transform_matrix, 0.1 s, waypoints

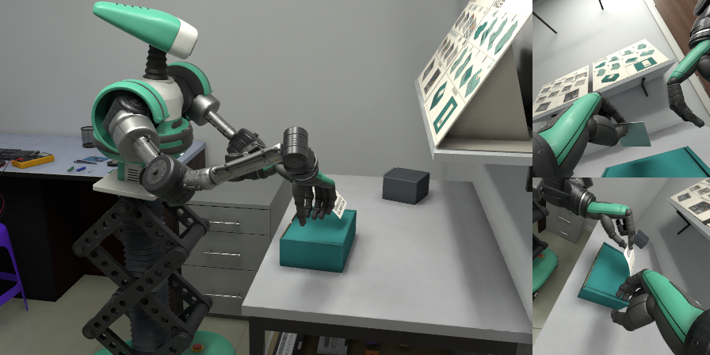R 537 -402 150, -2 6 -100, 27 96 5, 25, tips 15 27 124, 21 67 126, 4 67 125, -13 67 122, -28 70 109. L 536 -249 183, 82 -26 -50, -54 -10 -84, 0, tips 14 -42 123, 17 -51 125, 6 -45 62, -10 -43 56, -22 -42 51. Base. Camera 696 -1634 636, -19 93 -30, 98 20 -1
right matrix: -0.963 0.270 -0.025 0.537 0.268 0.962 0.060 -0.402 0.040 0.051 -0.998 0.150; gripper: 0.025; thumb: 0.015 0.027 0.124; index: 0.021 0.067 0.126; middle: 0.004 0.067 0.125; ring: -0.013 0.067 0.122; little: -0.028 0.070 0.109
left matrix: -0.168 -0.540 0.825 0.536 -0.959 -0.103 -0.263 -0.249 0.227 -0.835 -0.500 0.183; gripper: 0.000; thumb: 0.014 -0.042 0.123; index: 0.017 -0.051 0.125; middle: 0.006 -0.045 0.062; ring: -0.010 -0.043 0.056; little: -0.022 -0.042 0.051
base: 0.000 0.000 0.000

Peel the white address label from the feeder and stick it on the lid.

right matrix: -0.982 0.185 -0.034 0.562 0.185 0.983 0.023 -0.409 0.038 0.016 -0.999 0.152; gripper: 0.024; thumb: 0.015 0.027 0.125; index: 0.021 0.067 0.125; middle: 0.004 0.066 0.126
left matrix: -0.162 -0.533 0.831 0.528 -0.958 -0.116 -0.261 -0.264 0.235 -0.838 -0.492 0.173; thumb: 0.021 -0.055 0.118; index: 0.019 -0.037 0.119; middle: 0.006 -0.044 0.063; little: -0.021 -0.041 0.051
